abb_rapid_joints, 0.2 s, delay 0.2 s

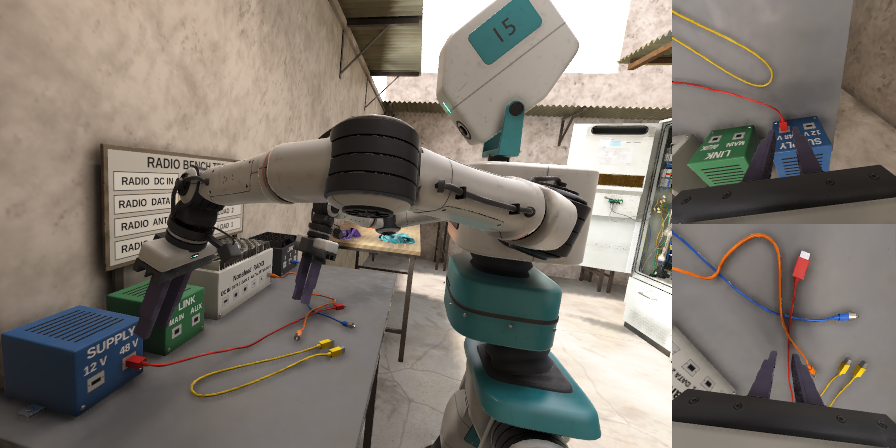R joints 68 27 -69 96 71 -86 6, 501 -50 65, 14 25 -96, -84 54 2, 27. L joints 105 46 -113 78 91 -61 32, 641 320 122, 38 -1 -92, 1 100 -1, 31. Torso joints 381. Base. Camera 230 774 397, 22 -96 -14, -97 -24 8
T_ROB_R: MoveAbsJ [68.2,27.4,-68.9,96.0,71.0,-85.7,6.1], vmax, fine, tool0;
T_ROB_R: g_MoveTo 27.0;
T_ROB_L: MoveAbsJ [104.7,45.6,-112.8,77.7,91.4,-60.9,32.4], vmax, fine, tool0;
T_ROB_L: g_MoveTo 30.7;
Set_torso [381.2];
Set_base [0.0,0.0,0.0];

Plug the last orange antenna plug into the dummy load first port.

T_ROB_R: MoveAbsJ [66.9,19.5,-68.9,87.5,79.9,-81.7,-30.2], vmax, fine, tool0;
T_ROB_L: MoveAbsJ [104.7,45.6,-112.8,77.7,91.4,-60.8,32.3], vmax, fine, tool0;
Set_base [-0.1,0.0,0.0];
